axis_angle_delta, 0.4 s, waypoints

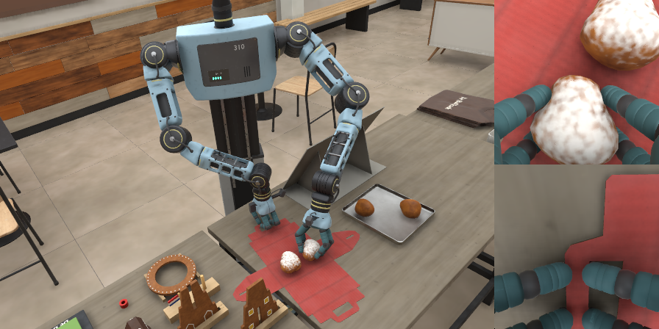R 335 44 -6, 0 0 -100, 93 37 0, 6, tips 19 -10 109, 19 11 109, -19 11 109, -19 -10 109. L 521 164 31, 37 -31 -88, -64 -77 0, 36, tips 19 25 131, 19 -27 131, -19 -29 131, -19 29 131. Base. Camera 1357 -56 939, -83 5 -55, 13 99 -10

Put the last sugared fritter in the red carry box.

right position: 0.0 0.0 0.0; rotation: -0.89 -0.44 -0.07 0.1; gripper: 0.0; thumb: 0.0 0.3 -0.2; index: 0.0 -0.6 -0.3; middle: 0.0 -0.6 -0.4; ring: 0.0 0.7 -0.5
left position: 0.0 0.0 0.0; gripper: 7.6; thumb: 0.0 2.3 0.0; index: 0.0 -2.1 0.1; middle: 0.0 -1.9 0.0; ring: 0.0 2.0 0.0
base: 0.0 0.0 0.0
